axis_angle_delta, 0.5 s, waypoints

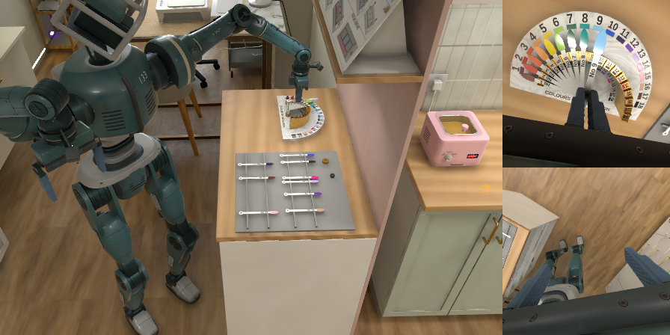R 375 -300 506, 0 0 -100, 0 -100 0, 110. L 176 743 105, -1 -1 -100, 77 -64 0, 7. Base. Camera 1137 -554 1191, -51 53 -68, 73 68 -1

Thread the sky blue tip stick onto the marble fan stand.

right position: 0.0 0.0 0.0
left position: 0.0 0.1 -0.4; rotation: 0.99 0.07 0.15 0.1; gripper: 0.0
base: 0.0 0.0 0.0
